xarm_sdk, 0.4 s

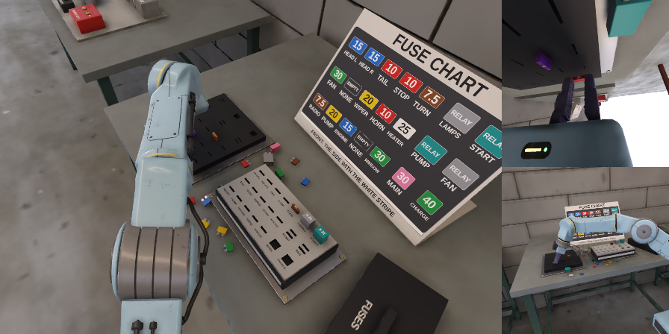R 426 636 47, 2 47 -88, -100 2 -1, 18. Base. Camera 253 67 585, 37 51 -78, 82 -57 2
arm.set_servo_cartesian([425.6, 635.7, 47.1, -179.2, 28.3, -91.0])
arm.set_gripper_position(207)
base.move(0.0, 0.0, 0.0)

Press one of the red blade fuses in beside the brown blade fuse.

arm.set_servo_cartesian([442.1, 569.3, 79.5, -165.1, 7.9, -69.2])
arm.set_gripper_position(114)
base.move(0.0, 0.1, 0.0)
